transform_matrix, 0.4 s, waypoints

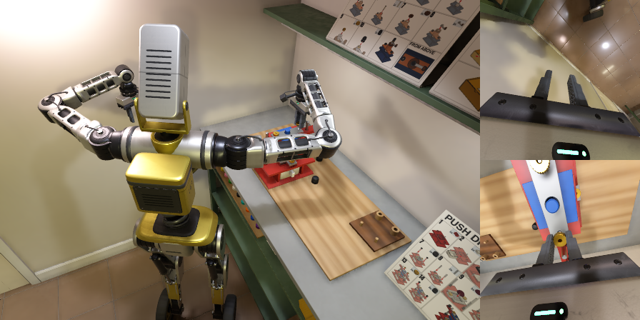R 391 -446 265, 0 0 -100, 86 50 0, 23. L 389 279 244, -1 0 -100, -87 50 1, 32. Base. Camera -680 -305 987, 74 8 -66, 11 -99 0
right matrix: -0.503 0.864 0.003 0.391 0.864 0.503 0.001 -0.446 -0.001 0.003 -1.000 0.265; gripper: 0.023
left matrix: -0.498 -0.867 -0.006 0.389 -0.867 0.498 0.004 0.279 -0.001 0.008 -1.000 0.244; gripper: 0.032
base: 0.000 0.000 0.000

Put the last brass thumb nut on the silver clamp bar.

right matrix: -0.502 0.865 0.004 0.390 0.865 0.502 0.001 -0.446 -0.001 0.004 -1.000 0.258; gripper: 0.000
left matrix: -0.503 -0.864 -0.001 0.389 -0.864 0.503 0.002 0.280 -0.001 0.002 -1.000 0.244
